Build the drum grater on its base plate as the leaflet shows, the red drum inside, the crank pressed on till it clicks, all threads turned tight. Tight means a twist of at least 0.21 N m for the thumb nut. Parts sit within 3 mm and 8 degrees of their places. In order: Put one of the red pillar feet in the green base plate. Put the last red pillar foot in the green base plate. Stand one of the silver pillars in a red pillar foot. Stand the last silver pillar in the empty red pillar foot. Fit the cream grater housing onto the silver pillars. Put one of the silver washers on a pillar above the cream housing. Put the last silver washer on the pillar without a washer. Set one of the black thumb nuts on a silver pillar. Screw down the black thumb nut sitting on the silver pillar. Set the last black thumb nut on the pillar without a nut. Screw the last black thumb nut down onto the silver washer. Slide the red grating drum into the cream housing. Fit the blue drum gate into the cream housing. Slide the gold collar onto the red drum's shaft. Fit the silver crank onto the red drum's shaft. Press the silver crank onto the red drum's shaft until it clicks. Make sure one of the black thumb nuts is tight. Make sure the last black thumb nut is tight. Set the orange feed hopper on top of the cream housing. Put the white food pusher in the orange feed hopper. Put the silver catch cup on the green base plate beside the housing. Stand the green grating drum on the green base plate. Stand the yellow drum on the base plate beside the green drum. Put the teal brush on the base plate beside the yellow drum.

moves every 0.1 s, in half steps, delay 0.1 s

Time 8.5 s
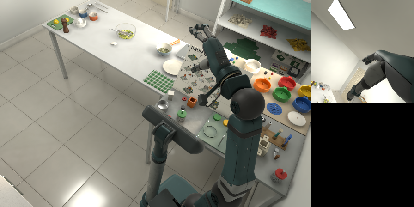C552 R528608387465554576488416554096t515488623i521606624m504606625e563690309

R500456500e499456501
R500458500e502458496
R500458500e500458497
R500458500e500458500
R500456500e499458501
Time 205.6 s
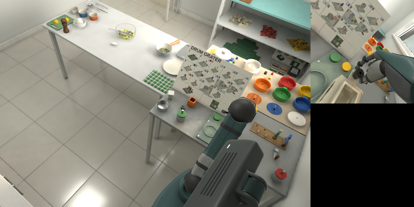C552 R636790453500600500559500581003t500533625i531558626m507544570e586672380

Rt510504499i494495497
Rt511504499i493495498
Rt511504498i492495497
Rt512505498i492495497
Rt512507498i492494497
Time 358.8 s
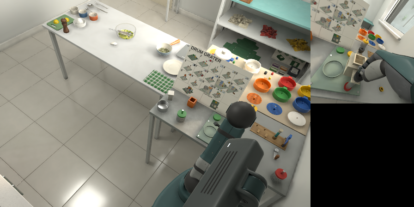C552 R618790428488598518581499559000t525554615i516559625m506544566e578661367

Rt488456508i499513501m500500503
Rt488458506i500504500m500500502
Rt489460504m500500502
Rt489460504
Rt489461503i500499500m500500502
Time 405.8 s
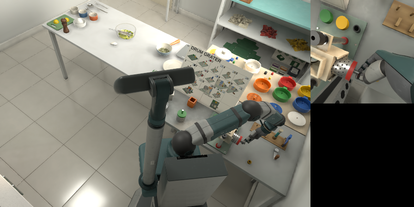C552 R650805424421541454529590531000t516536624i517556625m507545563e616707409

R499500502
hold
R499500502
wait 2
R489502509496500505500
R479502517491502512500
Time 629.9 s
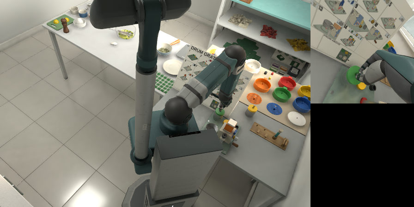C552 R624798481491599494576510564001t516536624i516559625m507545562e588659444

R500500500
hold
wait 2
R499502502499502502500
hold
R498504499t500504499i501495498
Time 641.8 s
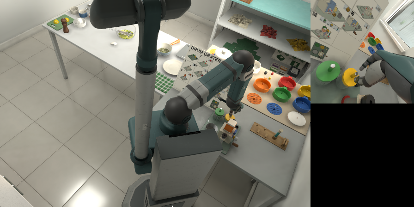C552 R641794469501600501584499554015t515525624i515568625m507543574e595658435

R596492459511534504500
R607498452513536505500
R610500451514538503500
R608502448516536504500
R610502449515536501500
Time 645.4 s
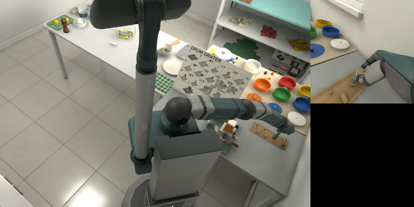C552 R716803444506594533598500481008t515530625i516564626m507544574e610709411

Rt500501499i500497499
Rt500505498i501495498m500500498
Rt500509497i501493497m500500497
hold
Rm500500497
Rm500500497
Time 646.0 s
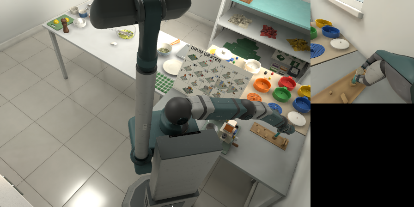C552 R716803444506594533598500481005t515532624i515561625m507544572e610709411

Rt501508498i501493498m500500497
Rm500500497
R500496500m500500497
R500478500m500500497
R497458501
R489452502500498500500m500500497
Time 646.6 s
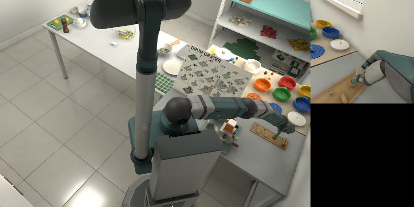C552 R716800444507594534598500481005t515532624i515561625m507544567e611706412

R472460507
R439472514500496500500
R409480522500494500500m500501498
R388486527500492500500
R381490529501492503500
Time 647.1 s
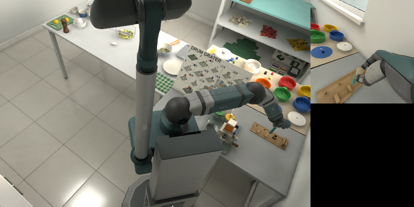C552 R702792448506594534599499484006t515532624i515561625m507544563e611683414

R378494530501492503500
R378498532501490503500
R378500532501488503500
R379504533501488503500
R391508530501488503500
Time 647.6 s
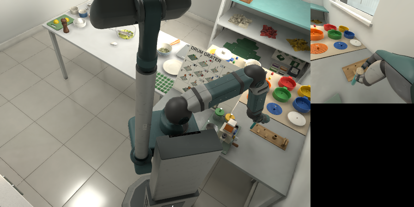C552 R670790455503594535600500493006t515532624i515561625m507545563e605664420

R410510525500490500500
R438510518500492500500
R464510512
R482510508
R492508505499500502500
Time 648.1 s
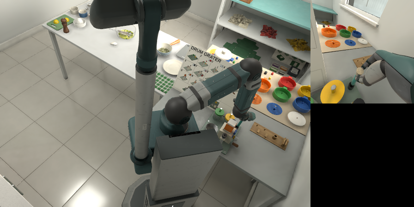C552 R653793459500593536600500500006t515532624i515561625m507545563e601660426

hold
hold
R500500500500500500500
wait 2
R500504500499498497500
R497508501498494493500
R497510501
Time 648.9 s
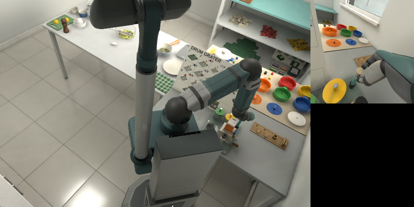C552 R652794459500593536600500500006t515532624i515561625m507545563e601661426

R500510500
R502508501
R500508500
hold
hold
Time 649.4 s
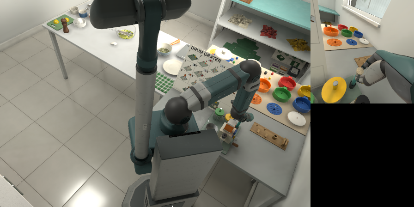C552 R652796459501594535600498502006t515532624i515561625m507545563e602664427

hold
R500512500
R501524498499500502500
R501526498
R502520501t501506499i501494499
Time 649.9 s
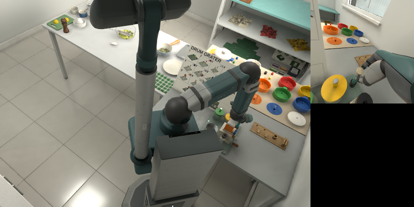C552 R652800459501594535600498502006t515532624i515561625m507545563e603666427

Rt500502500i500498500
Rt500499500i500501500
Rt500497500i500503500
Rt500495500i500505500
Rt500493500i500507500m500499505
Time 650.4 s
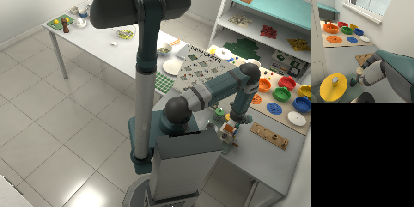C552 R653801459500594534600499502009t515530624i515564626m507545563e603668427

Rt500495500m500499504
Rm499500507
Ri500501500m499500506
Rm499500506
Rm500500502
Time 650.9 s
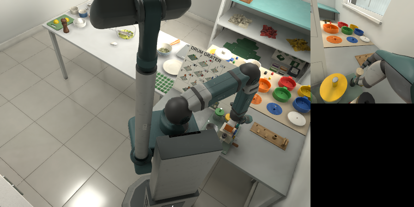C552 R653801459500594534600499502017t515524624i515570626m506544571e603668427

Rm500500502
Rm500500502
hold
hold
R501478498
R499456496t500494500i500505500
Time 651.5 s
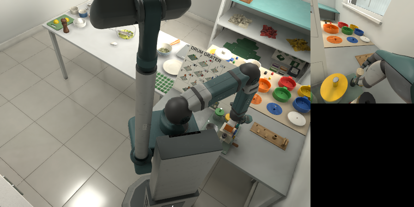C552 R652801459500594534600499502017t515524624i515570626m506543574e603668428

R499442478496500499500t500482500i500517500
R499442457492498499500t500481500i500518500
R498446429485498499500
R496456405482496498500
R490464392477496498500
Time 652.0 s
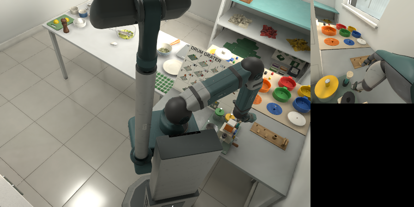C552 R652788451501596529600498503044t515507624i515588626m506544574e601655422

R486470388477494500500
R479474388477494500500
R476476391477494500500
R476478404480494501500
R476480421482496502500
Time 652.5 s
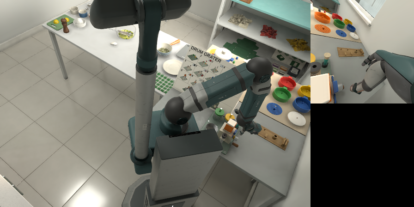C552 R648780422502600510600498509047t515504624i515589626m506544574e599643407

R481484446489496502500
R488490468493498502500
R495494483
R500498489497500501500
hold
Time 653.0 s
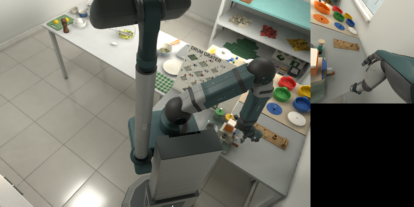C552 R643777410500600500599500511047t515504624i515589626m506544574e596638400

R499500497
hold
hold
hold
hold
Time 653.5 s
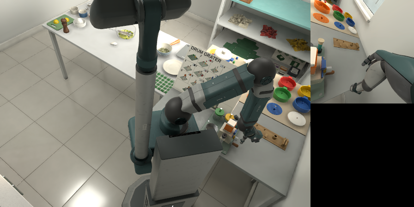C552 R643777409500600500599500511047t515504624i515589626m506544574e596638400

hold
hold
hold
hold
hold
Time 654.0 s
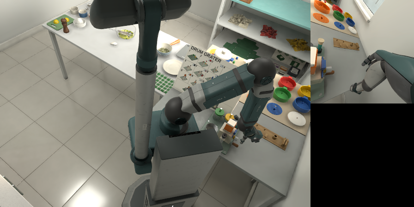C552 R643777409500600500599500511047t515504624i515589626m506544574e596638400

done
